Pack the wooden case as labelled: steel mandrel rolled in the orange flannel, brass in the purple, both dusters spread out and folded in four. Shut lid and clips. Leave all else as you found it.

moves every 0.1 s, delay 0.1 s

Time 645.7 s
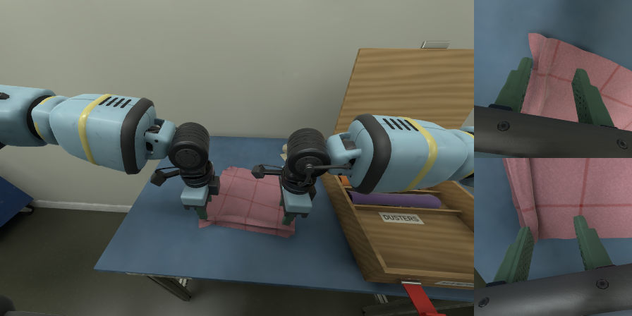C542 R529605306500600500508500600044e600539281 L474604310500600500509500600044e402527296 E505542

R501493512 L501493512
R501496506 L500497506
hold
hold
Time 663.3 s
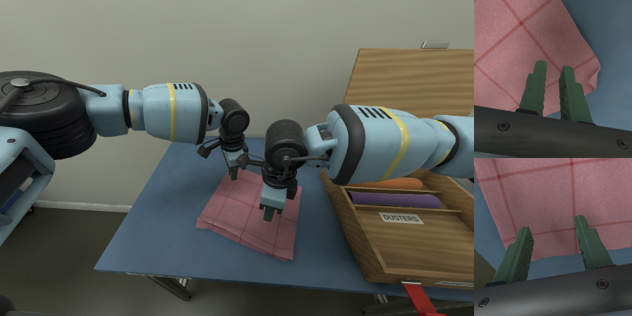C542 R518602305500600500531500595045e591537286 L493605340499600502467498594016e428533303 E505542

L510515519504486502500
L505515510503491501500
L501513503
L500510500
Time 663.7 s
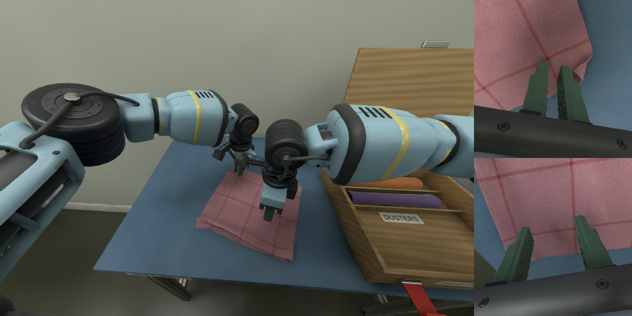C542 R518601305500600500531500595045e591537285 L497611348496600506450492586012e438537303 E505542

L500507500
L500505500
L500504500
L500504500
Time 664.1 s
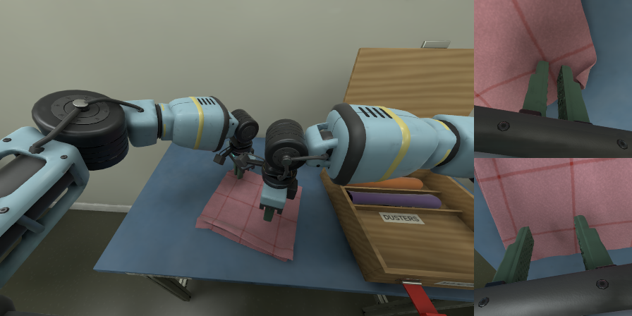C542 R518601305500600500531500595045e591537285 L497614348496600507450492586012e438539303 E505542

L500504500500500500508
L499502502499500499500
L498502503498500499510
L497502504498500499500
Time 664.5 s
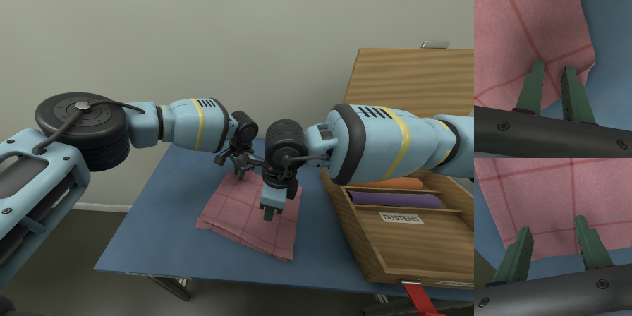C542 R518601305500600500531500595045e591537286 L497615349497600506449493586020e438540304 E505542

L497502504498500499509
L497502505
L497502504499500500509
L497502504
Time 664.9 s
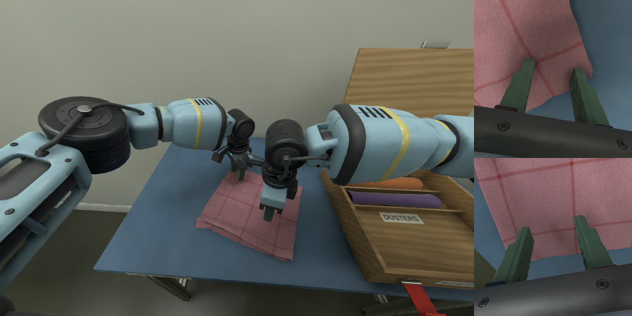C542 R518601305500600500531500595045e591537286 L496615351498600504449496586045e438542304 E505542

L497502505500500500509
L497502505
L497502504500500500508
L496502505
